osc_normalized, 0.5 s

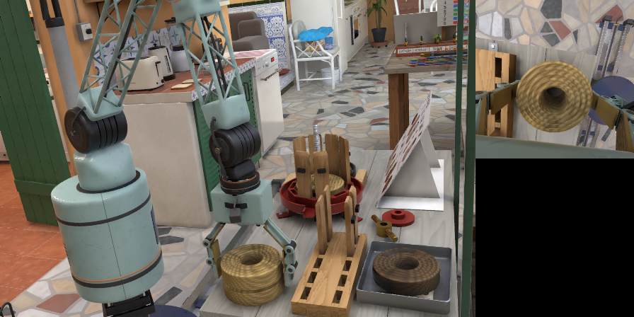R 299 -522 32, 0 0 -100, -77 64 0, 165. Base. Camera 13 -1497 690, 27 91 -33, 94 -32 -13

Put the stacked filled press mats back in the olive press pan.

[0.000, 0.000, 0.000, 0.000, 0.000, 0.000, -0.45, 0.000, 0.000, 0.000]
